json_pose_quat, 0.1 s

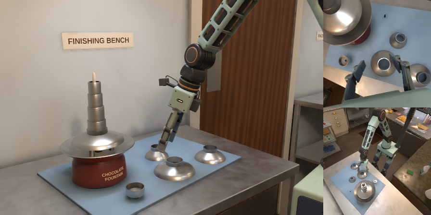R 543 24 118, 32 16 -93, 46 -89 0, 86. Base. Camera -83 669 444, 69 -69 -24, -71 -71 -1
{"arm": {"position": [0.543, 0.024, 0.118], "rotation": [0.041, -0.955, -0.233, -0.176], "gripper": 0.086}, "base": [0.000, 0.000, 0.000]}

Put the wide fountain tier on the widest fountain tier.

{"arm": {"position": [0.530, 0.002, 0.099], "rotation": [0.038, -0.955, -0.247, -0.159]}}
